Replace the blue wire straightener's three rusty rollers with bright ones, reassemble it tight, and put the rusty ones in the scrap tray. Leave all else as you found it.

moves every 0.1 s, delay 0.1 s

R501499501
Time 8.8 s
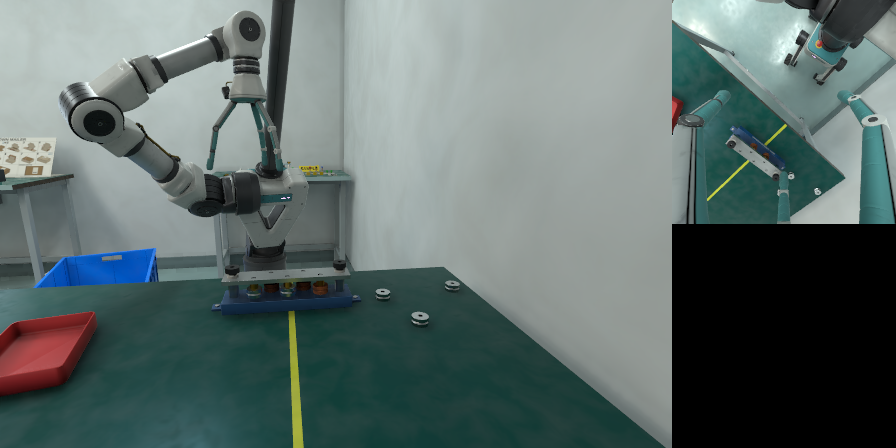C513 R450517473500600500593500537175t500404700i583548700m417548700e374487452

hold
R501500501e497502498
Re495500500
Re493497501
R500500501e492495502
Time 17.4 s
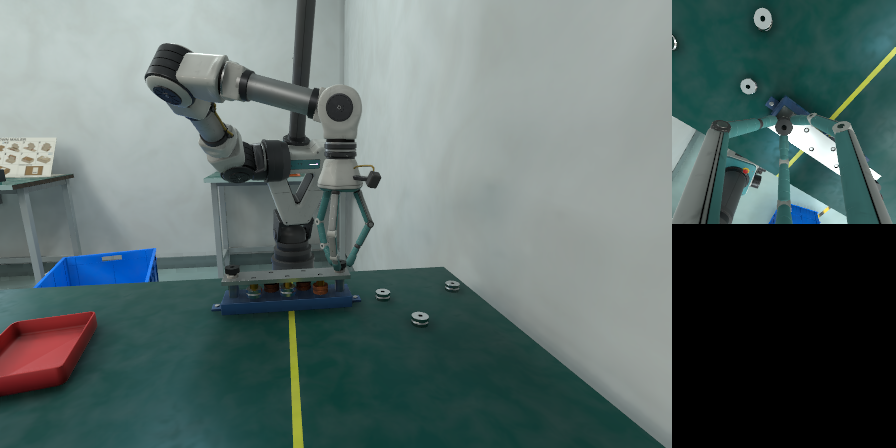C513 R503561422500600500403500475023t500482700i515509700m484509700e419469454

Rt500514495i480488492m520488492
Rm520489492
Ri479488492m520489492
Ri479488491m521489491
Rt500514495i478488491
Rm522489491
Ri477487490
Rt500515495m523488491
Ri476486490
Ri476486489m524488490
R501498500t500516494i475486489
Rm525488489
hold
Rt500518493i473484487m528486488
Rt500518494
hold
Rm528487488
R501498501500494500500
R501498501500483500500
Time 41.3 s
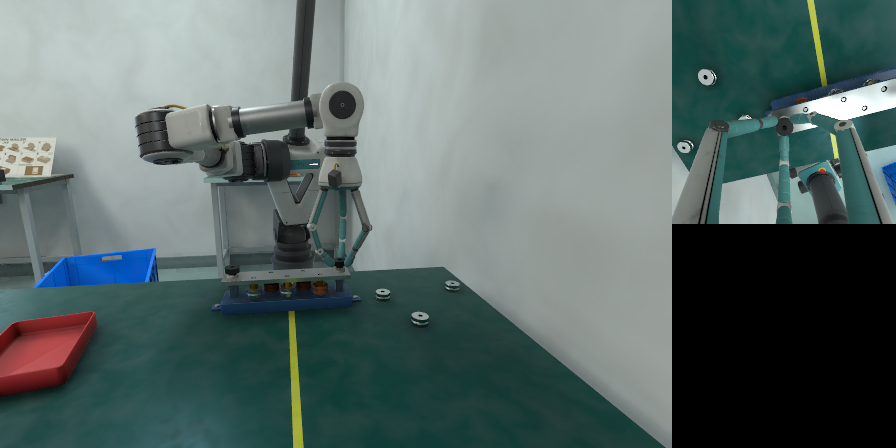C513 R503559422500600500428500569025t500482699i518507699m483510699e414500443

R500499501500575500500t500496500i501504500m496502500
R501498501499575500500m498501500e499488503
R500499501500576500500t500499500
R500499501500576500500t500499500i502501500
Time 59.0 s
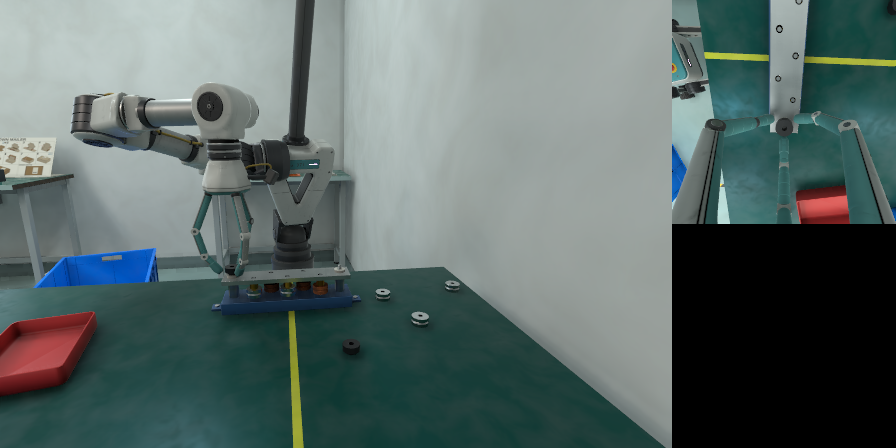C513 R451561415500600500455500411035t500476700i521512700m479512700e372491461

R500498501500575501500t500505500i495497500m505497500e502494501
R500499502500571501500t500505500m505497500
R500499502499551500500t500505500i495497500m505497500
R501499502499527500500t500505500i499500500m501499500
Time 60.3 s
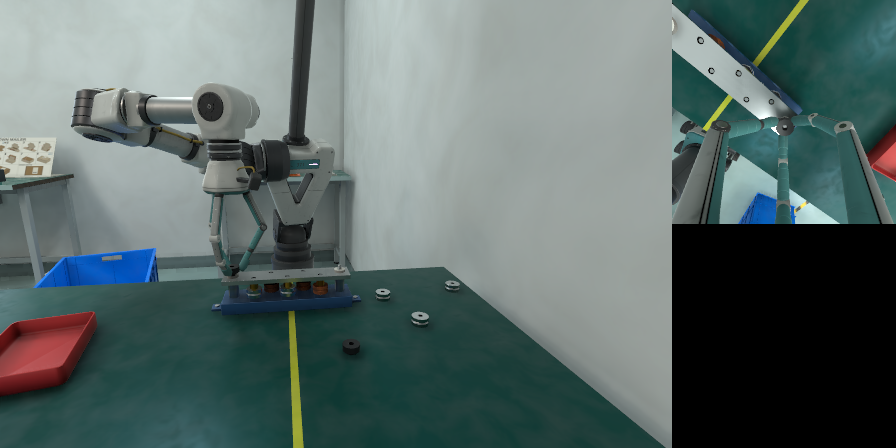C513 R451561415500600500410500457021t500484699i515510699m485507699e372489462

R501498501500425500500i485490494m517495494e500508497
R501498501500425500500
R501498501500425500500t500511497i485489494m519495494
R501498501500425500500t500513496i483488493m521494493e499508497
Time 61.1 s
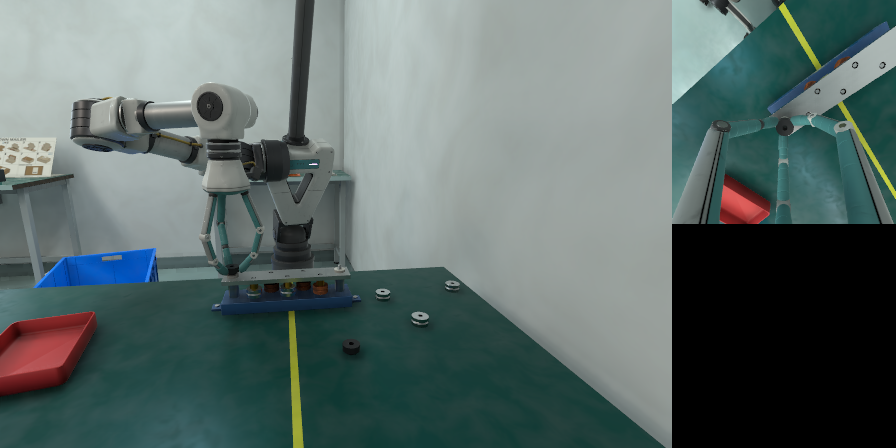C513 R451561415500600500561500421021t500484699i515509699m485508699e371494461

R502497502500425500500
R502498502500425500500e501508497
R502498503500424500500
R502498503500424500500e501505498
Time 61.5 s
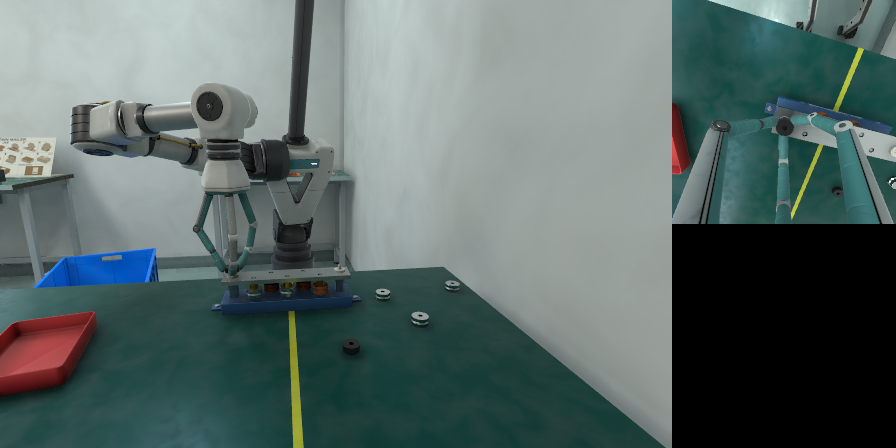C513 R451561415500600500599500487020t500484699i516508699m485507699e371496460

R502498503501424500500m524494491
R502497503500425500500
R502498503500425500500e500507498
R501498503500425500500
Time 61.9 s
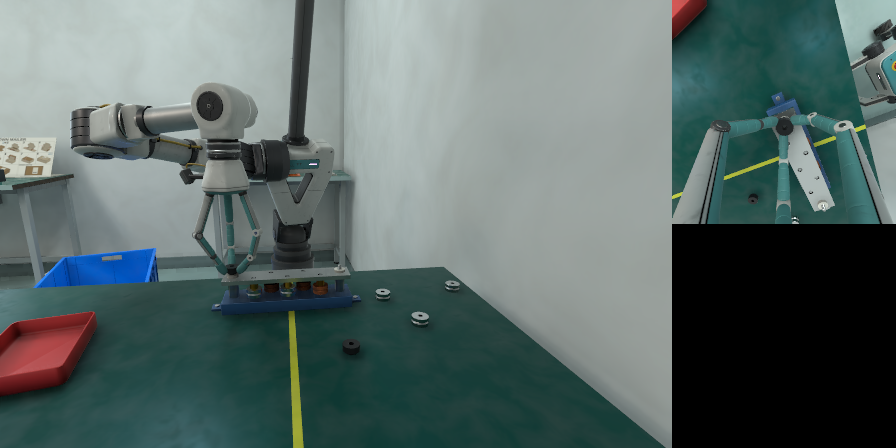C513 R451560415500600500572500570021t500484699i516508699m485508699e371498459

R501498503500424500500e500504499
R500498503500424500500
R500497503500424500500
R500498503500425500500e501506498
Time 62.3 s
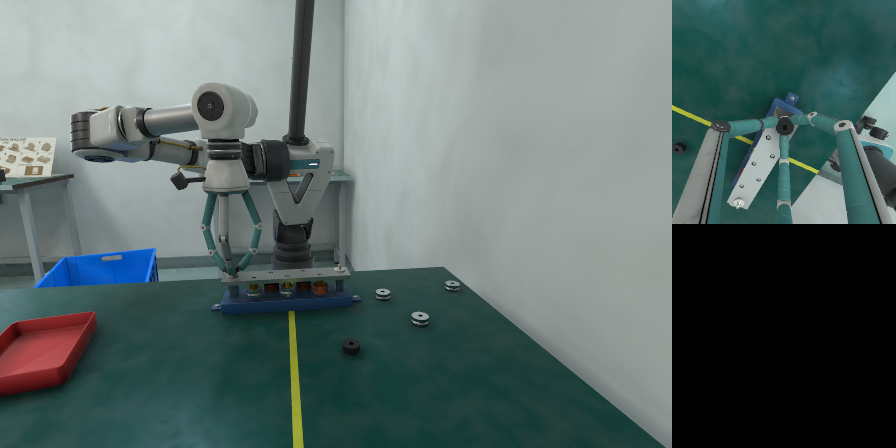C513 R451560415500600500479500598021t500484699i516508699m486508699e371499459

R500498502500425500500
R500498502500452500500t500508497i489494496m511496496
R500498502500499500500t500499500i499500500m500499500
R500498501500542500500i501500500m499500500e500496501
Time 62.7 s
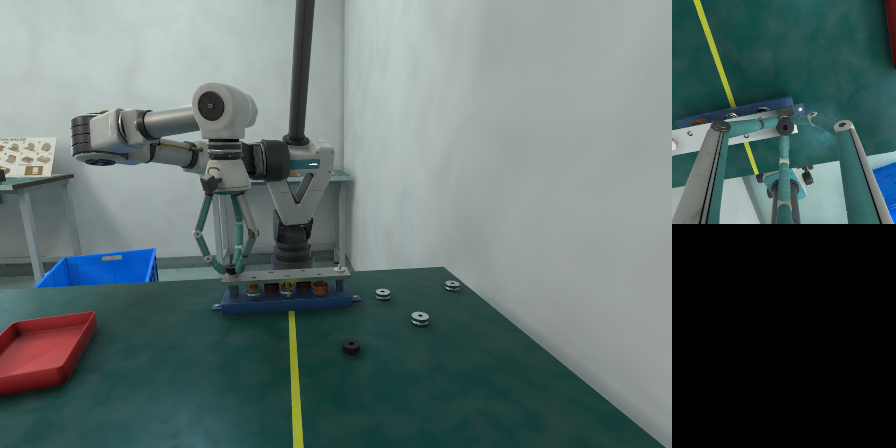C513 R452560415500600500414500551021t500484699i517508699m486508699e371501459

R500498501500565500500t500499500i501501500m499501500
R500498501500573500500t500499500i501501500m498501500
R500499502500575501500t500498500i502502500m498501500e501497500
R500498502500575501500t500495500i503503500m496502500
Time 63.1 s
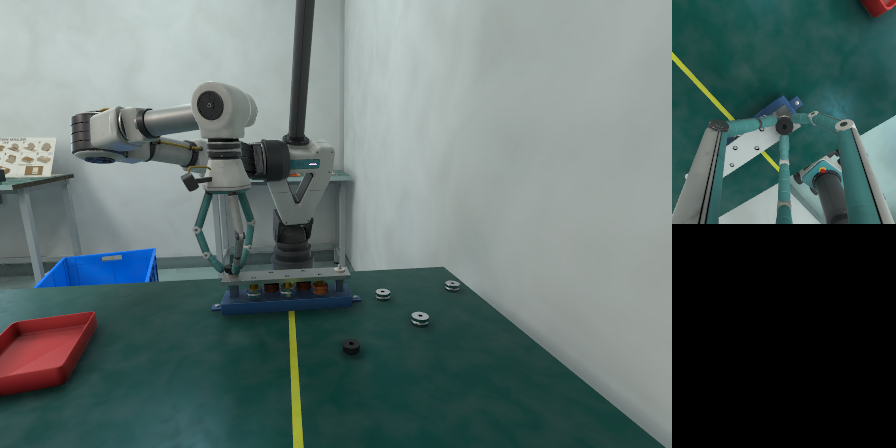C513 R451560415500600500448500586025t500481699i519508700m485509699e371500459

R501498501500575501500i502503500m496502500e500495501
R501499501500575500500i500502500
R501499501499575500500e500496501
R501498501499575500500
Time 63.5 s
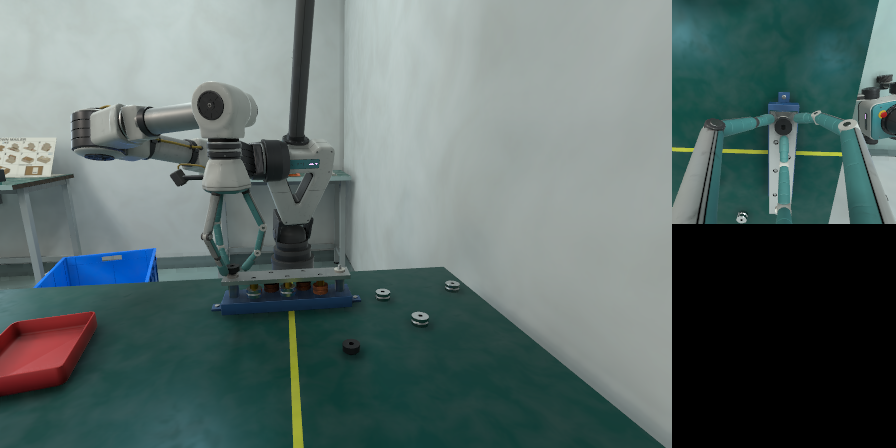C513 R451560415500600500545500589035t500476699i521512700m480512699e371498459

R501498501500576500500e501494501
R501498501500576500500
R500498502500575500500e500493502
R500499502500575500500
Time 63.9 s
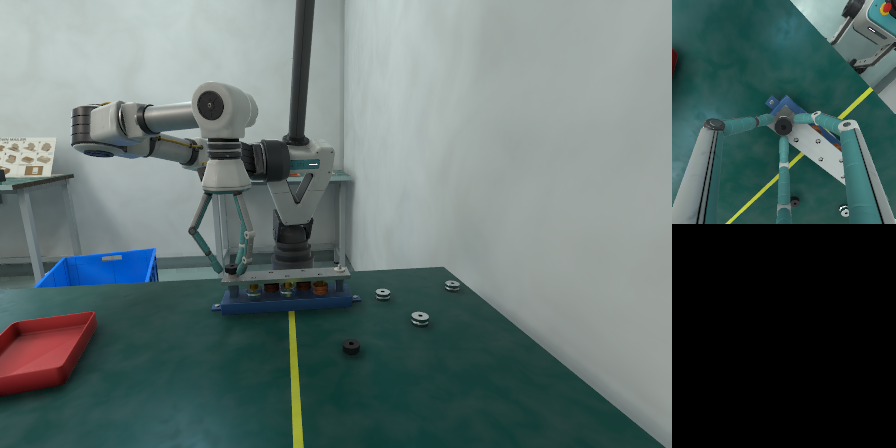C513 R451560415500600500598500520035t500476699i521512700m479512700e371496460

R500499502500575500500
R501499501500575500500e500495501
R501499501500575500500
R501498501500575500500e502493501
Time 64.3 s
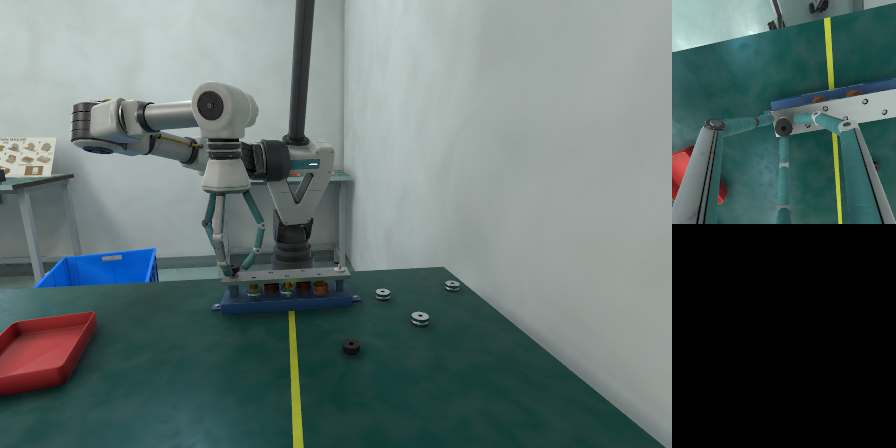C513 R451560415500600500577500437035t500476699i521512700m479512700e371494460

R500498502500576500500
R500498501500576500500e501493502
R500498501500575500500
R501498501499575500500
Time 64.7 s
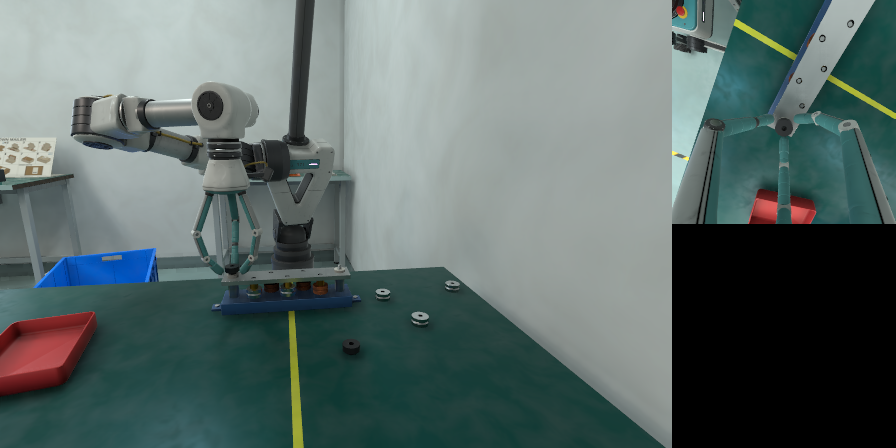C513 R451560415500600500498500400035t500476699i521512700m479512700e372492461

R500499501500575501500e501494502
R501499501500575500500t500504500i495497500m504497500
R501498502500575500500e503490502
R501498502499562500500t500504500i495497500m504498500
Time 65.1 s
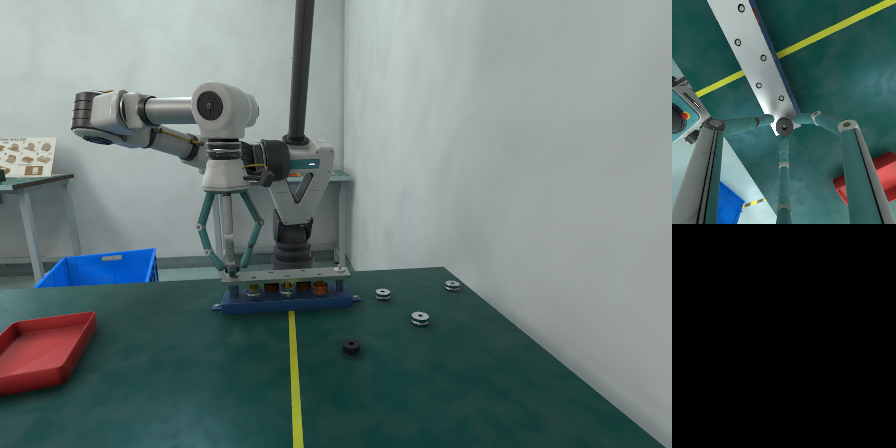C513 R451560415500600500428500430035t500476699i520512700m480512700e372489462

R500499502500538501500t500504501i499500500m505498500
R500499502500517500500t500504501m501500500
Rt500505500m499500500
Rt500504498i494497498m504497498
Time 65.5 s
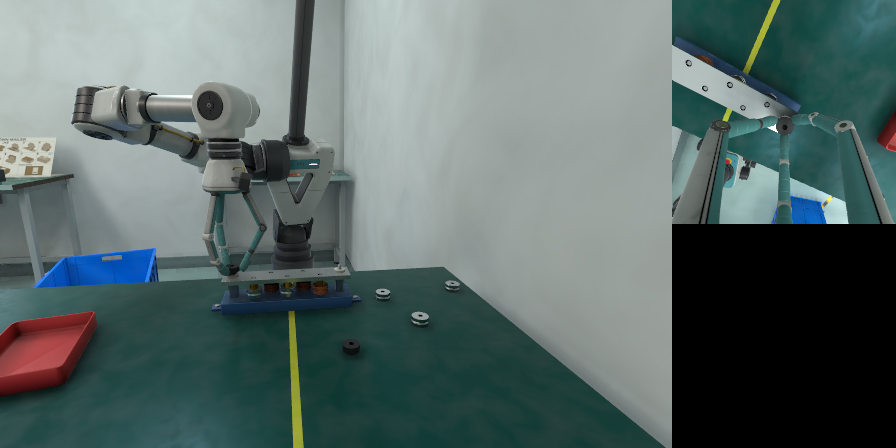C513 R451560415500600500401500489025t500482700i518510700m484510700e372487463

Rt500509496i486492495m512492495
R500499501500496500500t500507497i488493496m511494497
R500498501500475500500t500509497i486493495m512494496
R501498501500451500500t500511497i485492495m514494496
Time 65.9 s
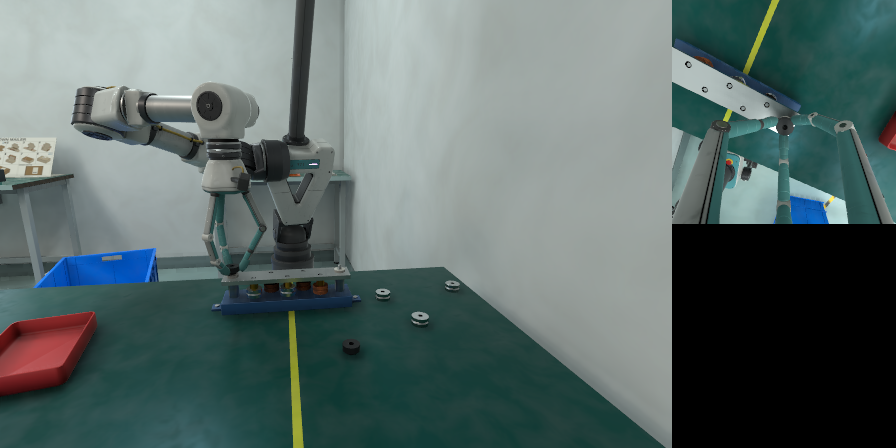C513 R451560415500600500401500487022t500484699i516509700m485508699e372487463

R501498501500434500500i484490494m515494495e501508496
R501498501499427500500m516494495
R500498501499425500500e500507497
R501498501500425500500
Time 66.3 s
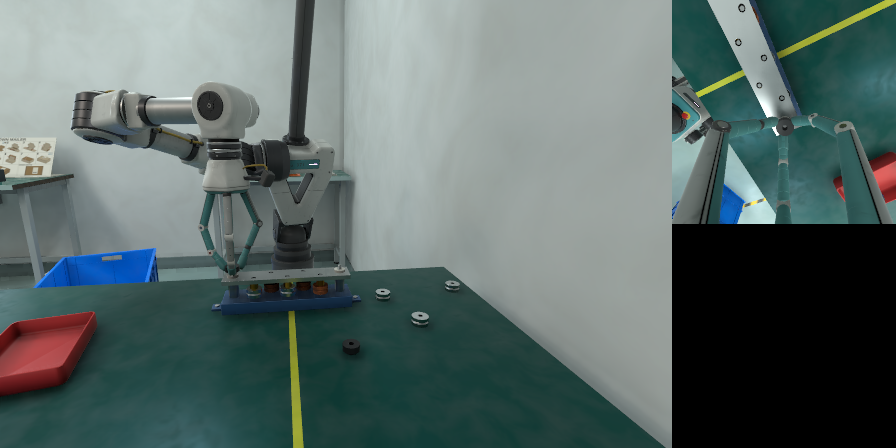C513 R451560415500600500437500423021t500484699i515510699m485507699e372490462

R501498501500425500500t500512496i484487494m519493494
R501498501500425500500t500514495i482486492m521493492e499509497
R501498501500424500500t500516494i480485491m524492491
R502498501500424500500e499506498
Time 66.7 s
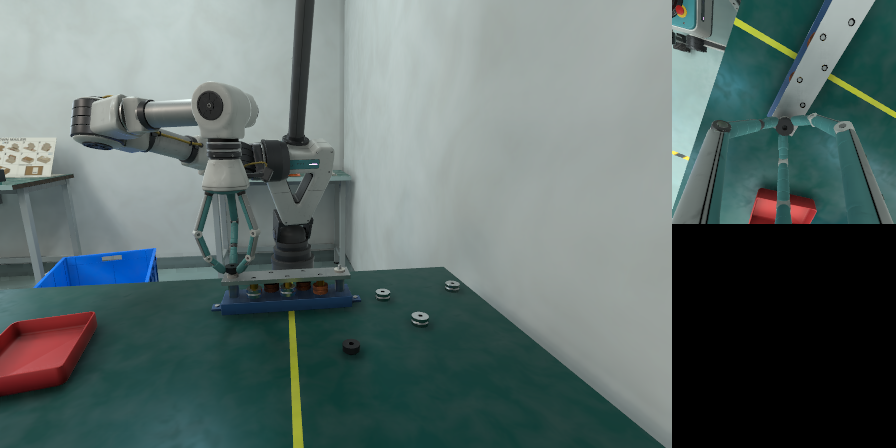C513 R451560415500600500509500400021t500484699i515509699m485507699e371492461

R502498501500424500500
R502498501501425500500e501507497
R502498502501425500500
R502498502500425500500e501505498
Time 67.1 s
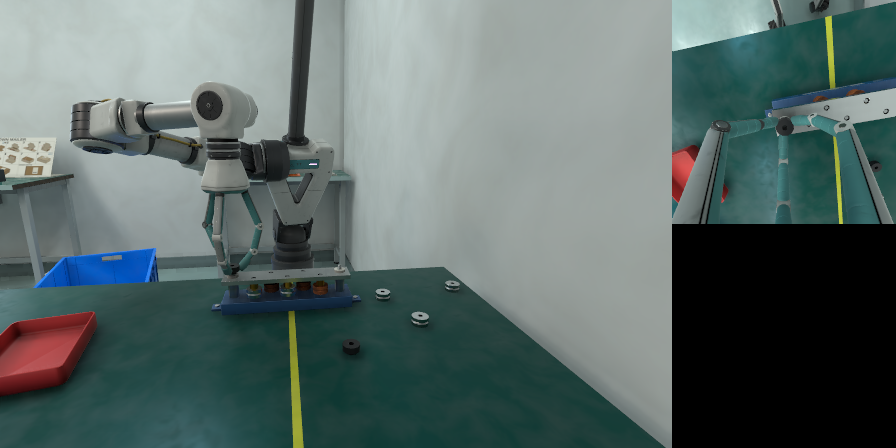C513 R451560415500600500589500455020t500484699i516509699m485507699e371495461

R502498503500424500500
R502498503500424500500
R502498503500424500500e500507498
R502498503500425500500
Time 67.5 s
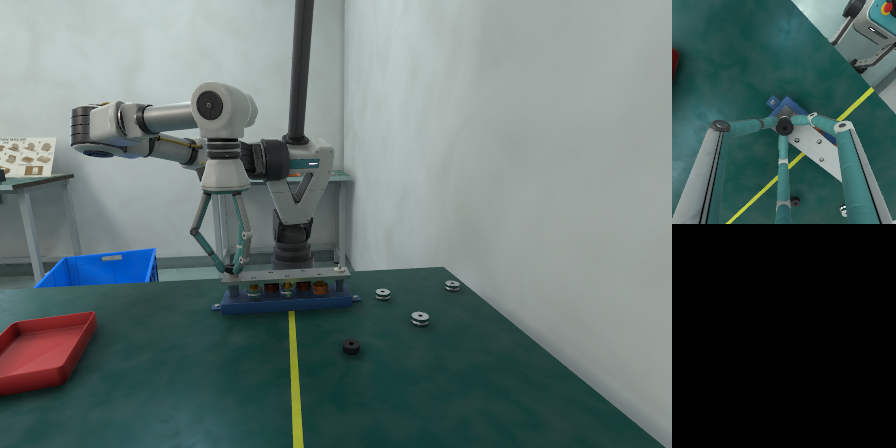C513 R451560415500600500591500542020t500484699i516509699m485507699e371497460

R501498503500425500500t500516495i480485491m523493492
R501498503500424500500e502507497
R501498503500424501500
R500498503500424501500e501505498
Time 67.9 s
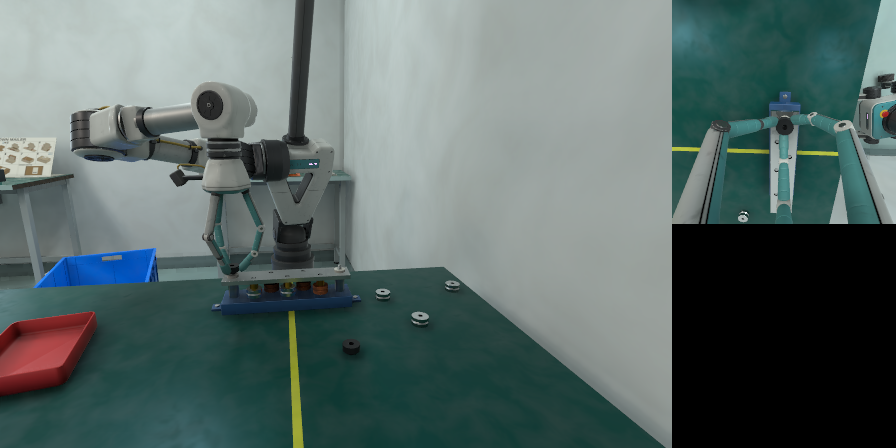C513 R451560415500600500524500597020t500484699i516508699m486508699e371499459

R500498503500425500500
R500498502500425500500e499507499
R500498502500425500500i478487491
R500498502500433500500t500512496i483490494m516494494e500504499
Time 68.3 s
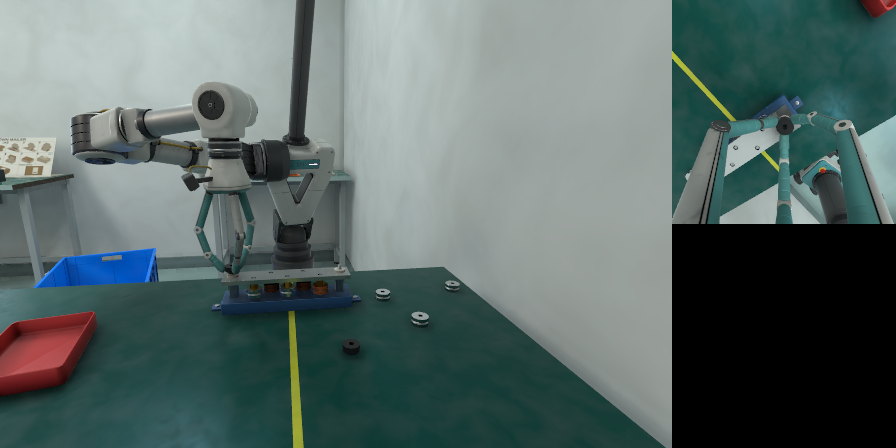C513 R452560415500600500448500586020t500484699i517507699m487508699e371501459

R500498501500474500500t500504499i494496498m505498498
R500498501500522500500t500499500i501500500m499500500
R500498501500557500500t500498500e500496501
R500498501500571500500t500498500i501501500m499500500
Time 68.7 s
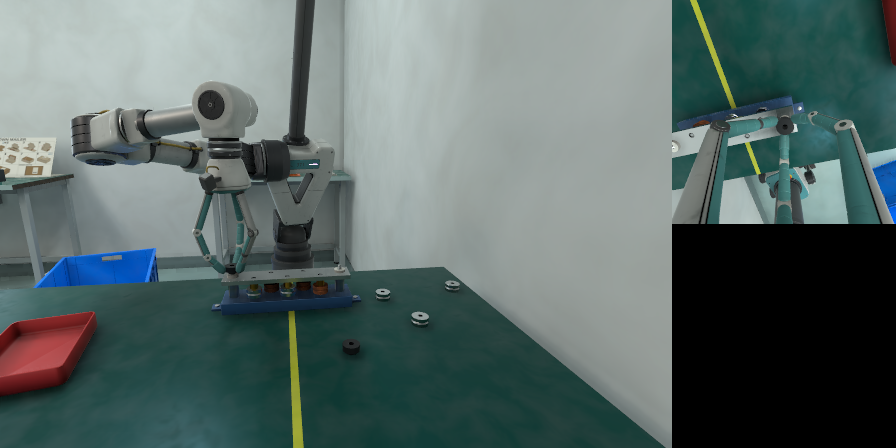C513 R452560415500600500424500565024t500482699i519508700m485509699e371501459

R500498501500574500500t500498500i501501500m498501500
R500499501500575500500t500496500i503503500m495502500e500496501
R500499501500575501500i502503500m495502500
R501498502500575501500
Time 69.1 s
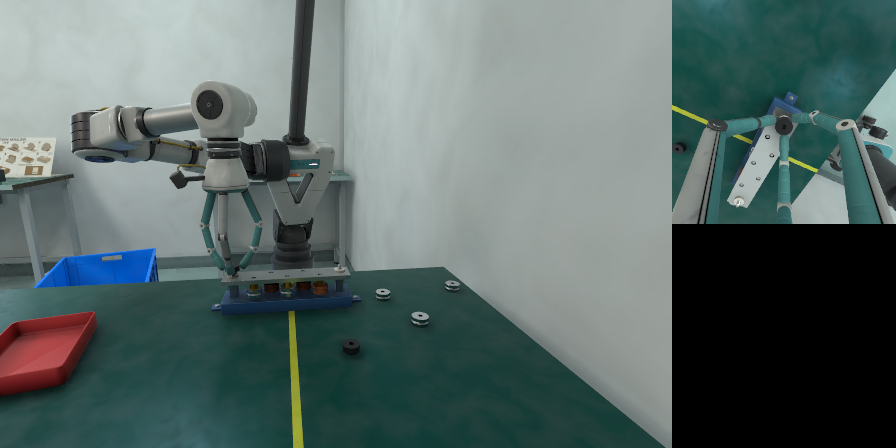C513 R451560415500600500502500600031t500478699i521510700m482511699e371500459

R501498502500575501500t500499500e502495500
R501499502500575500500
R500499501500575500500e499495502
R501499501499575500500
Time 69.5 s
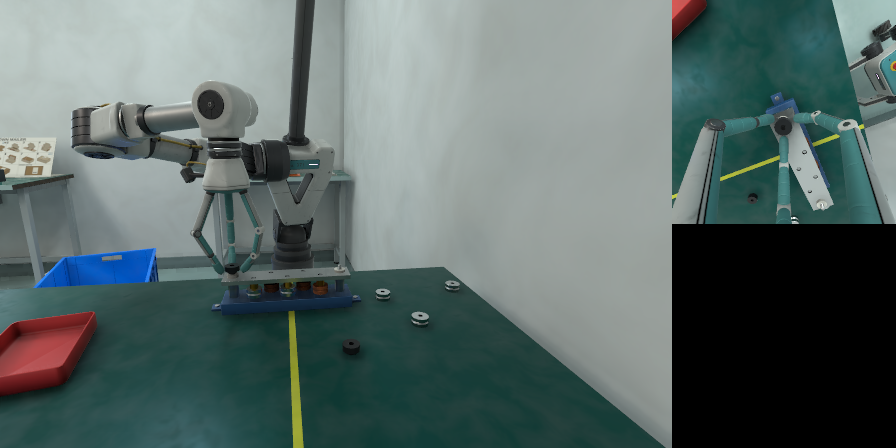C513 R451560415500600500579500561035t500476699i521511700m480512699e371497460

R501498501500576500500e502493501
R501498502500576500500
R500498501500575500500
R500499501500575500500e500496501
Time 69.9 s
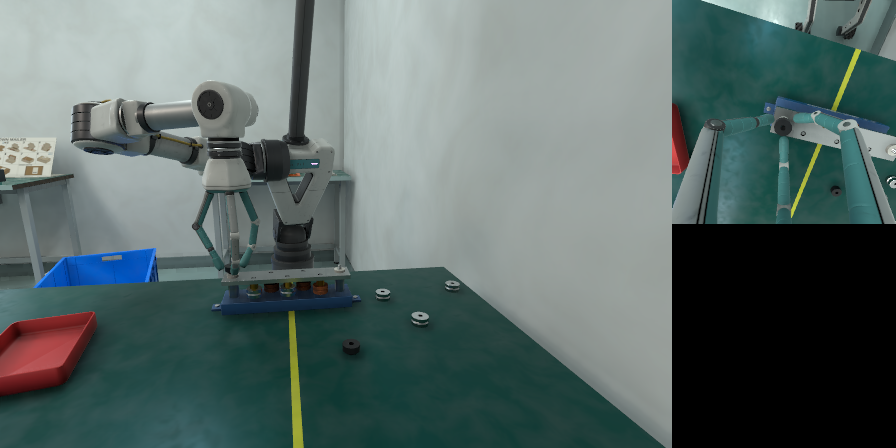C513 R451560415500600500599500487035t500476699i521511700m479512699e371495460

R501499501500575500500
R501498501500575500500e501493501
R500498501500575500500
R500499502500575501500e502494502
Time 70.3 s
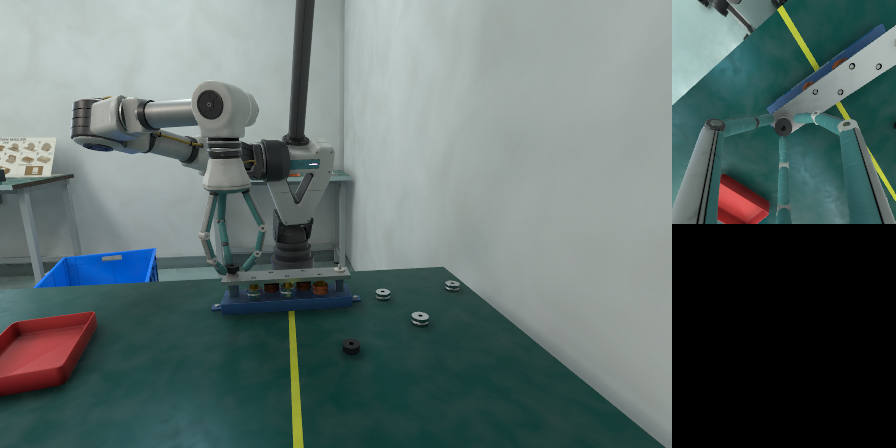C513 R451560415500600500542500409035t500476699i521511700m479512699e371493461

R500499502500576500500
R501498501500576500500e500493503
R501498501499575500500
R500498501499575501500t500502500i496499499m502499500e503492501
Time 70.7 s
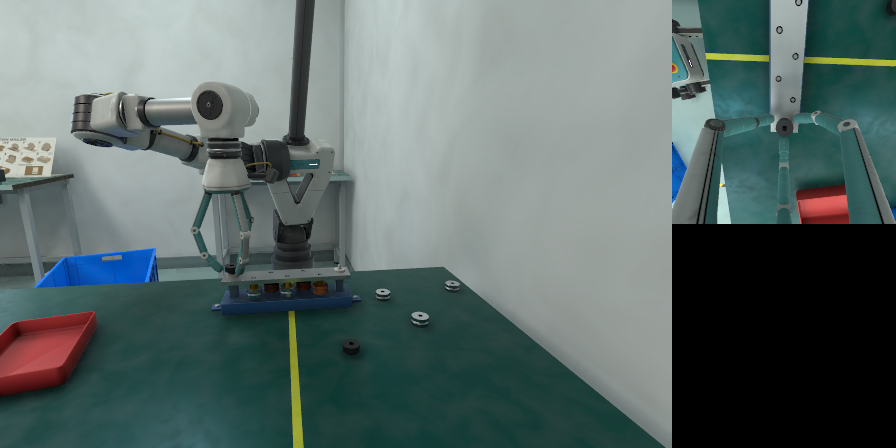C513 R451560415500600500455500411035t500476699i521511700m479512699e372491462

R501499502500575501500t500505500i494498499m504498500
R501499501500571500500i495498500e502492502
R500499501500550500500t500504500i496498500m504498500
R500498502499527500500t500504500i501500500m504498500
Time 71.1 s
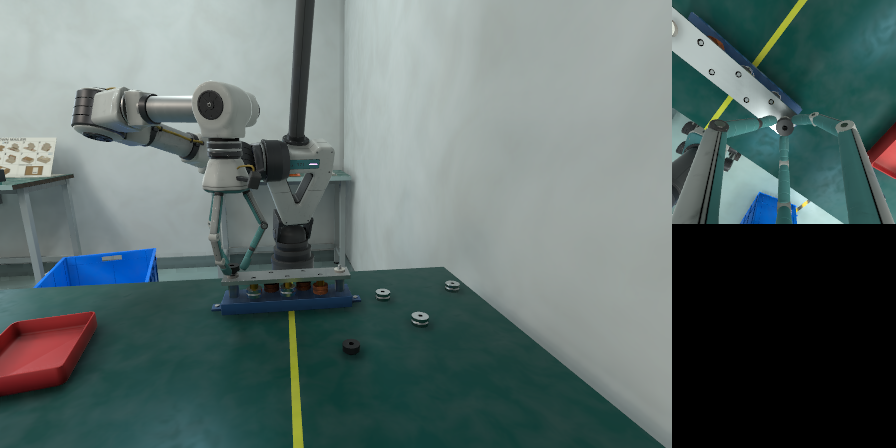C513 R451560415500600500403500476026t500481699i517510700m483510699e372488462

Rt500504500i501501500m499500500
Rt500503499i493497498m504497499
R500498501500500500500t500508497i487493496m510493496
Rt500506498i489494497m509495497
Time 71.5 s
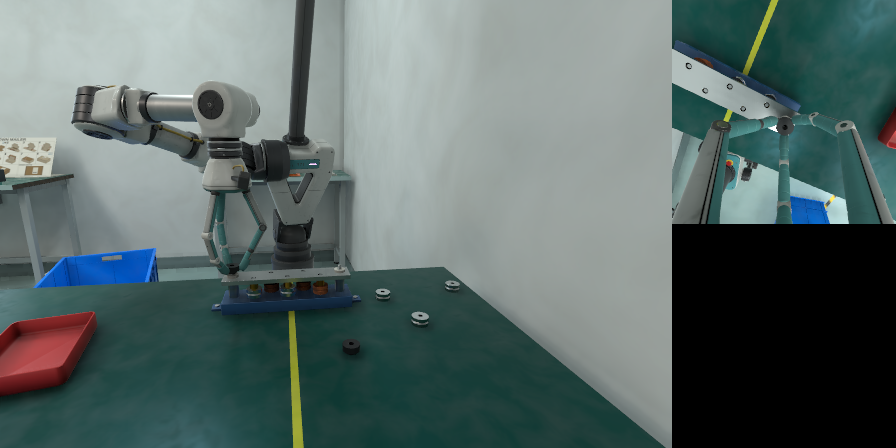C513 R451560415500600500400500490024t500483700i517510700m484509699e372487463

R500498501500486500500t500509497i487493496m511494496
R501498501500463500500t500511496i485492494m513494495
R501498501500441500500i485491494m514494495e499509497
R500498501500430500500i486489495m515494495
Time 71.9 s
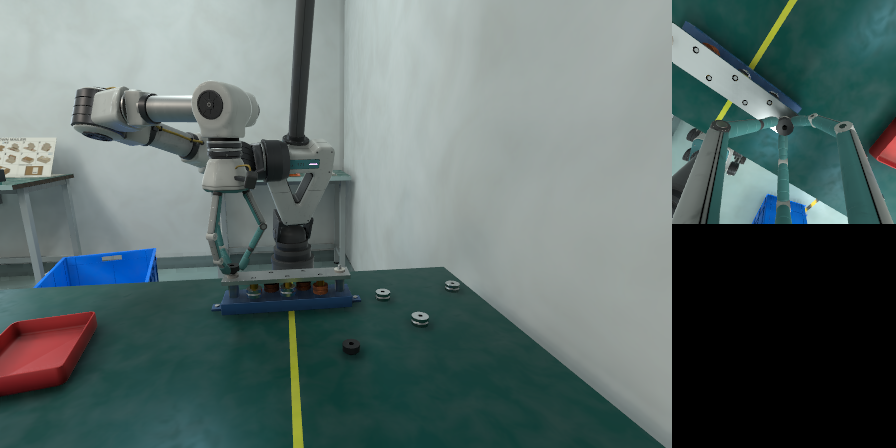C513 R451560415500600500406500466021t500484699i515510699m484507699e372488462

R500498501500426500500e499509497
R501498501500425500500
R501498501500425500500e500508497
R501498501500425500500t500511496i486488494m517495494
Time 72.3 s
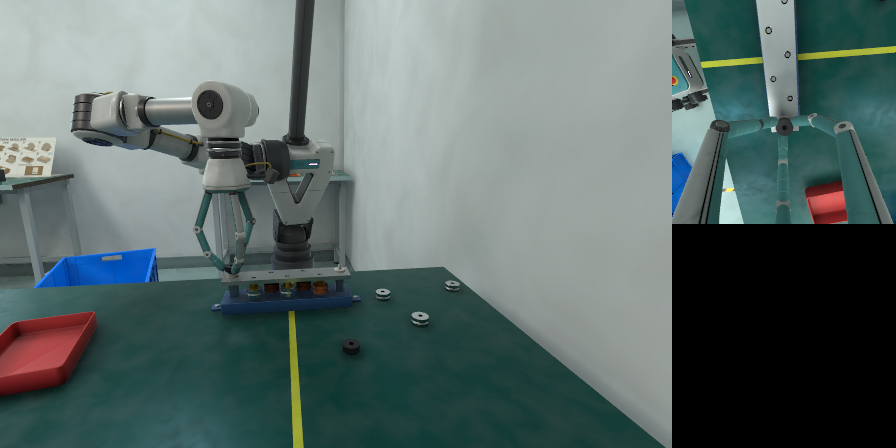C513 R451560415500600500466500406021t500484699i515509699m484507699e372490462

R501498501500425500500t500513496i484487493m519494493e499506497
R501498501500424500500t500515495i482486492m521493492
R502498502500424500500
R502498502500424500500e500509497
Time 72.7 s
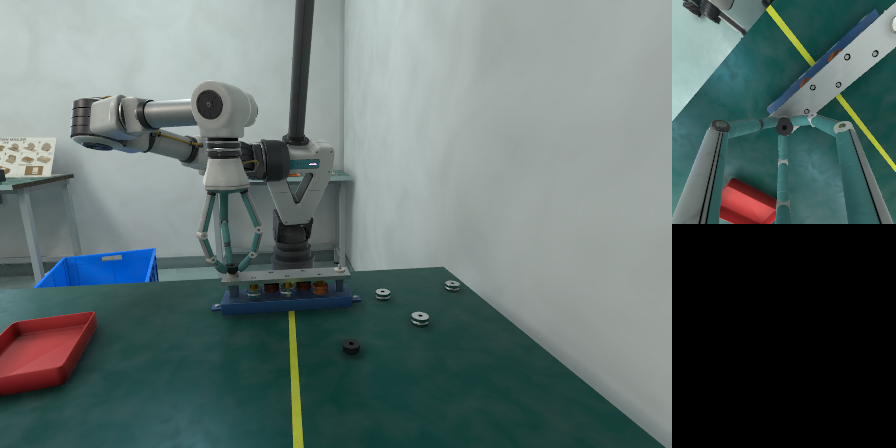C513 R451560415500600500552500415021t500484699i515509699m485507699e371493461

R502498502500425500500i482486492
R502498502500425500500e500506498
R502498502500425500500
R502498502500424501500e501504498
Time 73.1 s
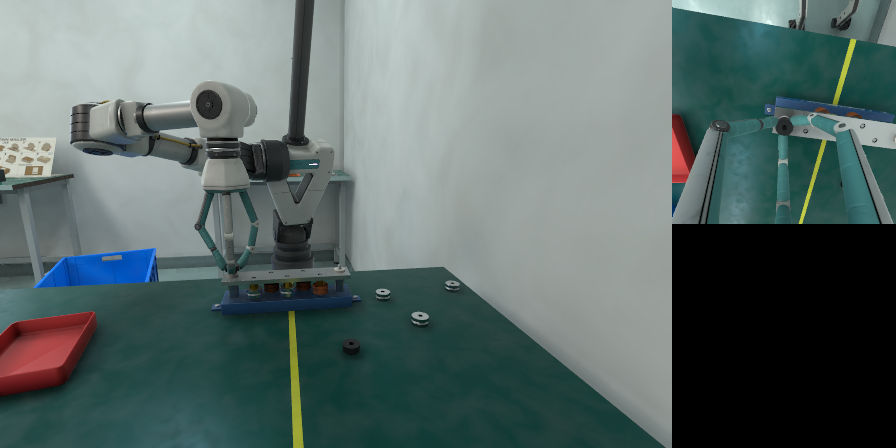C513 R451560415500600500599500487021t500484699i515508699m485507699e371496460

R502498503500424501500
R501498503500424501500
R501498503501425500500e499509498
R501498503501425500500
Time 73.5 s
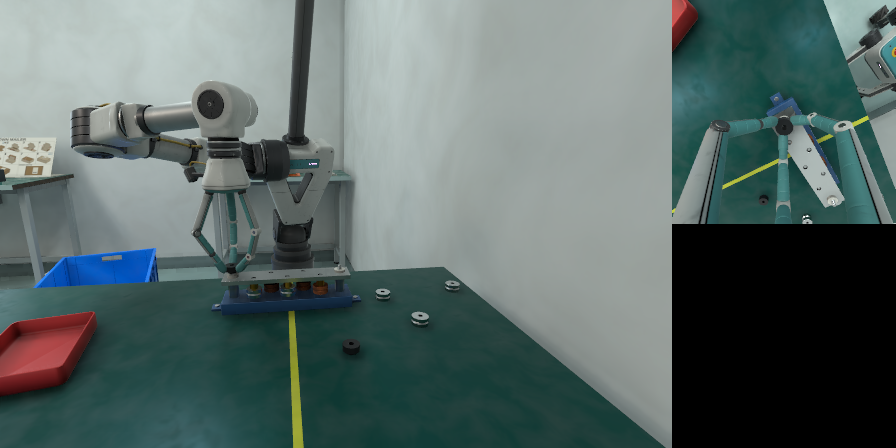C513 R451560415500600500572500570021t500484699i515508699m485507699e371497460

R501498503500425500500i482485492m520493493e500504499
R501498503500424500500
R500498503500424500500
R500498502500424500500e500508498
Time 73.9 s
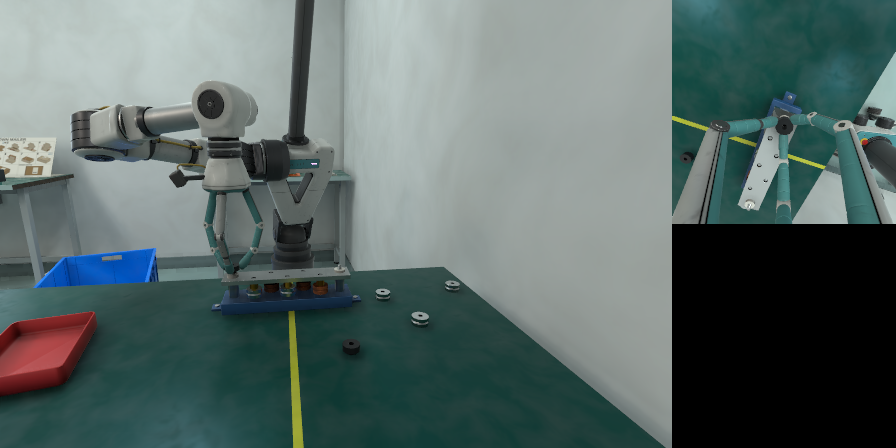C513 R451560415500600500490500600021t500483699i516507699m486507698e371499459

R500498502500425500500t500515495i480487491
R500498502500425500500e500504499
R500498501500452500500t500507498i490493496m509496497
R500498501500499500500t500499500i500499500m500499500
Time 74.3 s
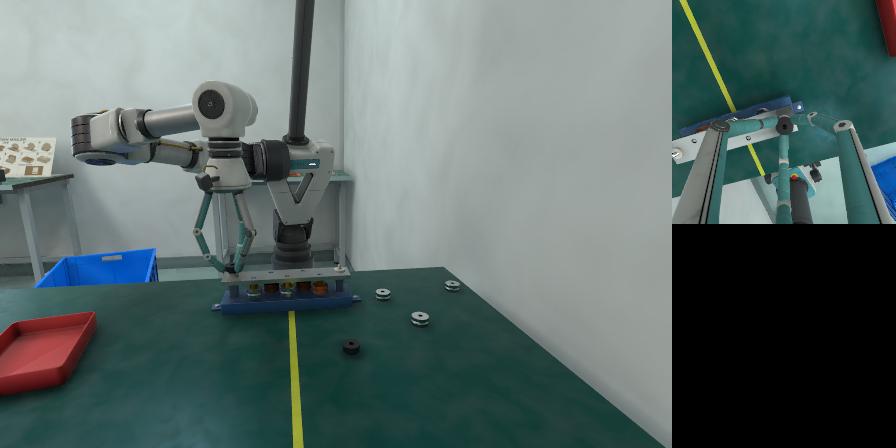C513 R451560415500600500423500564021t500484699i516507699m486508698e371501459

R500498501500542500500i501500500m499500500
R500498501500565500500t500499500i501500500m499501500e501498500
R500498501500573500500t500499500i501501500m498501500
R500499501499575500500t500498500i502502500m498501500e499495502
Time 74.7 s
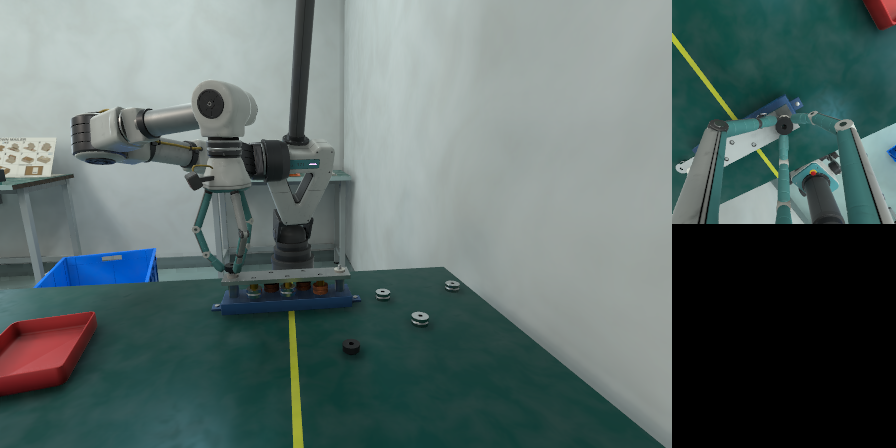C513 R451560415500600500439500580025t500481699i518508700m484508699e371501459

R501499502499575500500t500497500i502502500m497501500
R501499501500575500500e501494501
R501499502500575500500i501501500m498501500
R501498501500576500500t500499500i501502500m499502500
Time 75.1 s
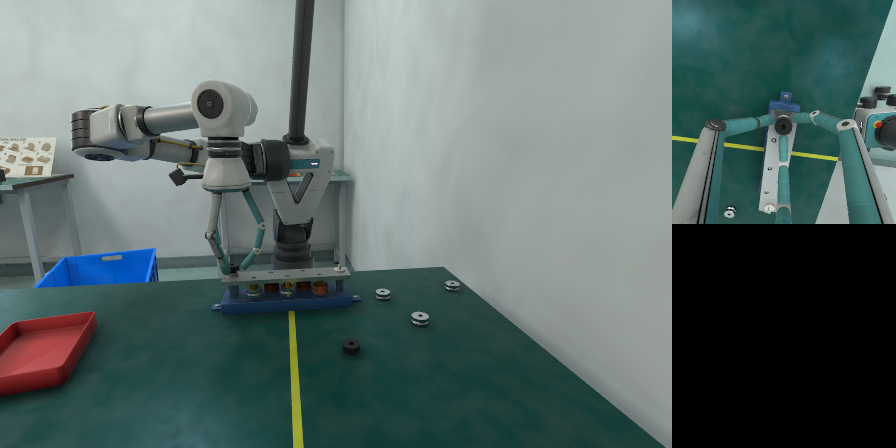C513 R451560415500600500534500594031t500478699i520510700m481510699e371499459

R501498501500575500500i500502500m499502500e501494501
R501498501500575500500
R500498501500575500500t500499500
R500499502500576500500e501495501
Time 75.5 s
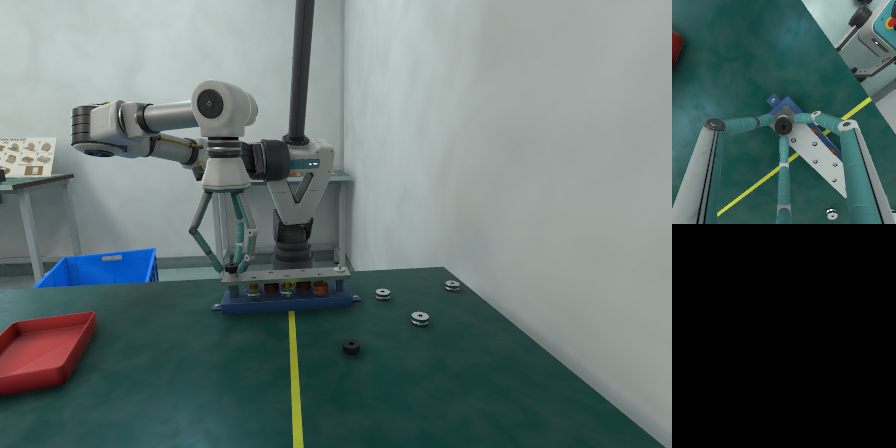C513 R451560415500600500595500532034t500477699i521512700m480512699e371496460

R500499502500576500500
R501499502500575500500
R501498501500575500500e502495500
R501499501500575500500
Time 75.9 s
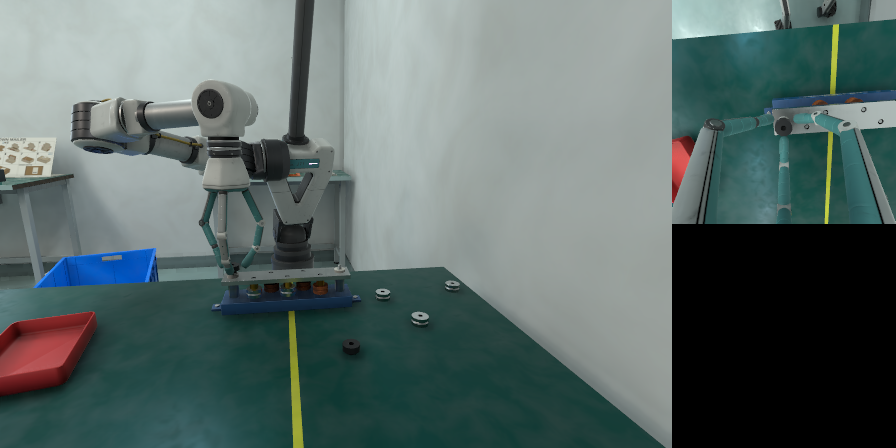C513 R451560415500600500584500445034t500476699i521512700m480512699e371495460

R500498501500575500500e501493501
R500498502500575500500
R500498502500575500500e501493502
R501499501500575500500
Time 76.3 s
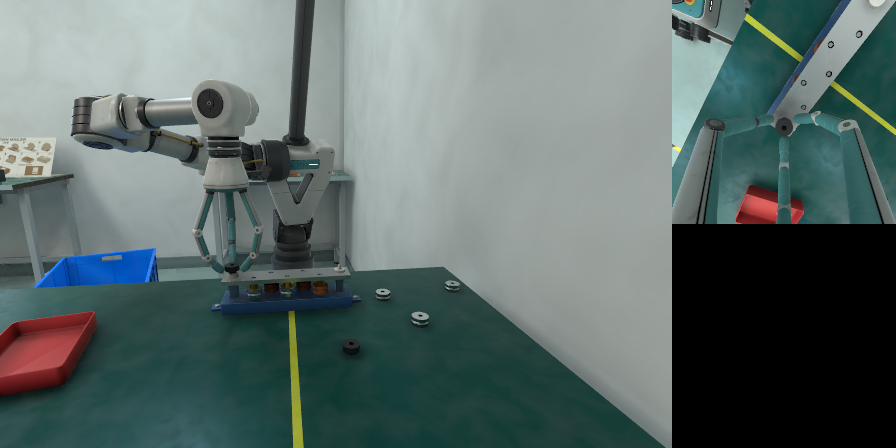C513 R451559415500600500510500400034t500476699i521512700m480512699e372492461

R501499501500575500500t500504501i495497500m503498501e500493503
R500498501499576500500
R500498501499562500500t500505500i495497500m504497500
R501498501500538500500t500506500i495497500m505497500
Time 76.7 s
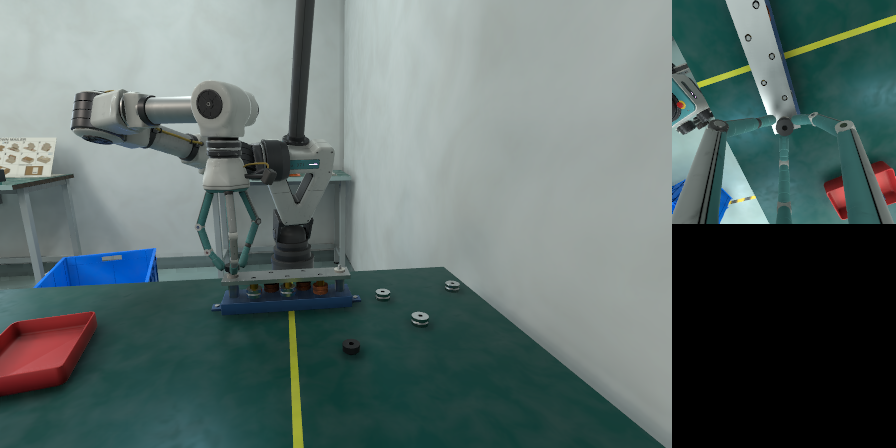C513 R451560415500600500429500430027t500480700i517509700m482510700e372490462

Rt500506500i499500500m505497500
R501499501500505500500t500503499i495498498m504498499
Rt500508497i486494495m511492495
R500499501t500511495i482491493m515489493
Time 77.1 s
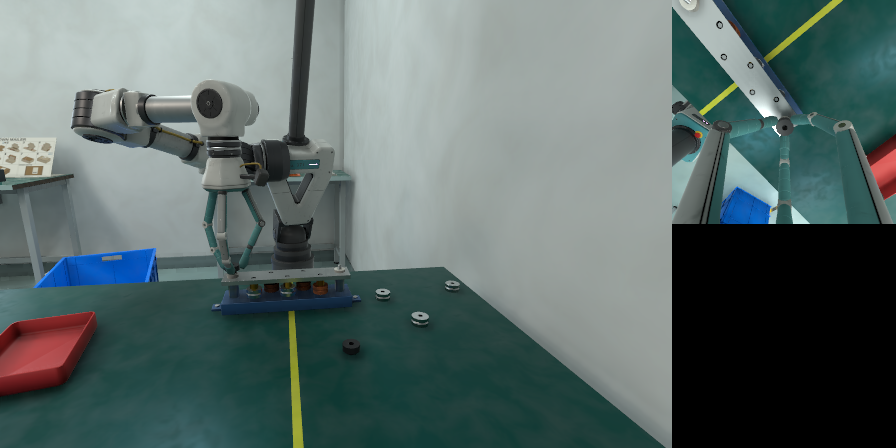C513 R451560415500600500415500448023t500483700i516508700m485510700e372489462

R500499502500496500500i483492494
R500498502500475500500i483493494e499502500
R500498502500451500500m515491494
R500498502500434500500t500511497i483492494m516491494
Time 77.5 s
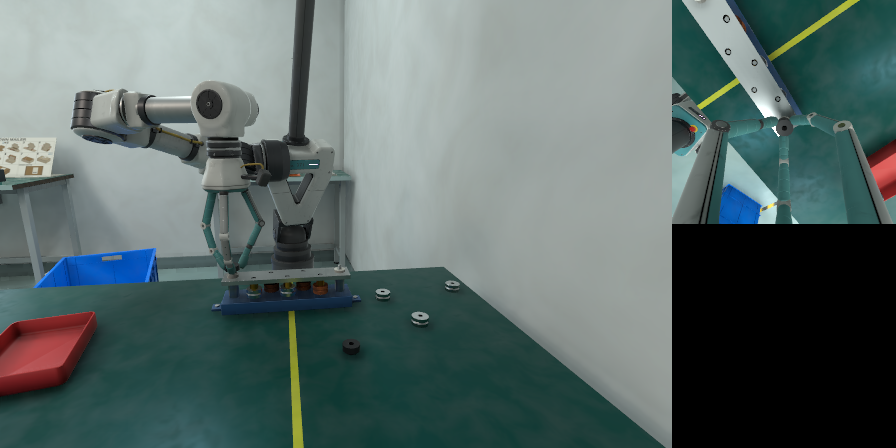C513 R451560415500600500419500441021t500483699i515508699m485509700e372489462

R500498502500428500500t500513496i481491493m519490493e500509496
R500498501500426500500t500510497i484493494m516491494
R500498501500426500500e500506497
R501498501500426500500
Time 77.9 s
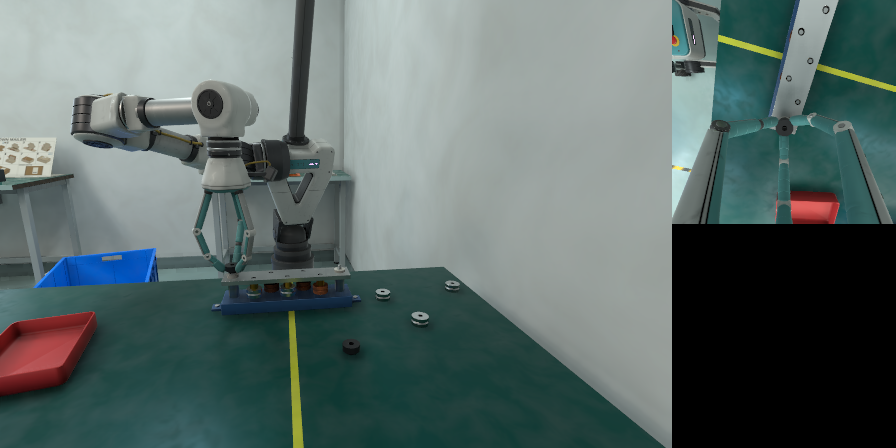C513 R451560415500600500498500400021t500484699i515508699m485509700e371492461

R501498501500426500500m516492494e499505498
R501498501500425500500
R501498501500425500500t500511496i484492494m518492493
R501498501500425500500t500513496i482491493m520491492e500509497
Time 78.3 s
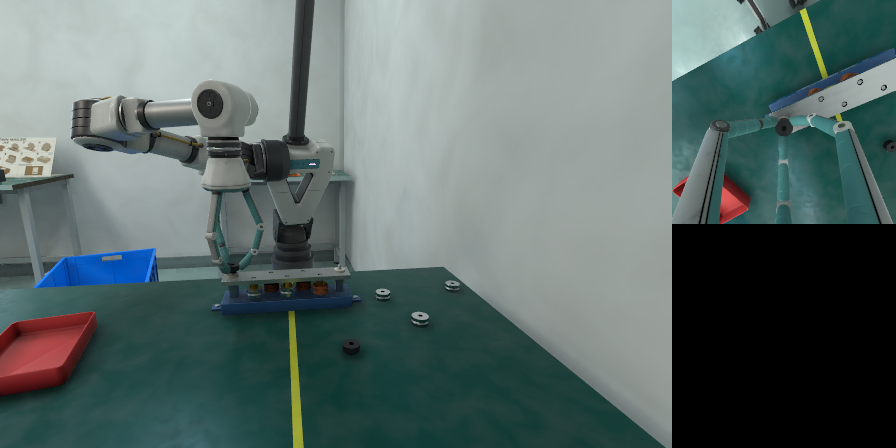C513 R451560415500600500568500427021t500483699i514508699m484508700e371493461

R501498501500425500500t500515495i480490492m522490491
R501498501500425500500t500516495i479490492m523489491e500506498
R501498501500425500500
R502498501500425500500e501505498
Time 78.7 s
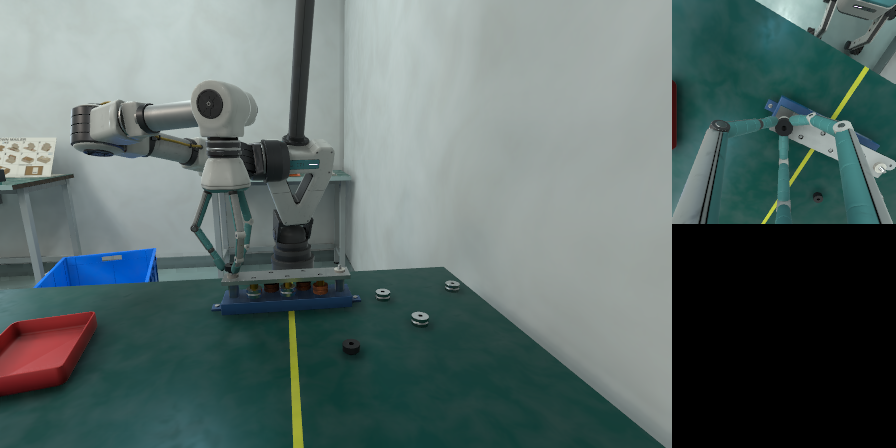C513 R451560415500600500600500507021t500483699i515507699m485508699e371496460

R502498502500425500500
R502498502500425500500
R502498502500426500500e500507498
R501498502500426500500
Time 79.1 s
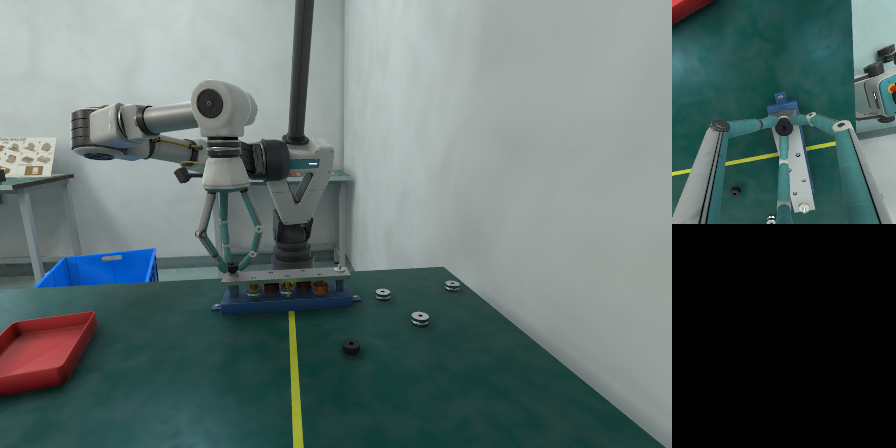C513 R451559415500600500547500588021t500483699i515506699m485509699e371498459

R501497502500425500500i478492492e500504499
R501497502500425500500
R501497502500425500500
R501497502500425500500e499506499
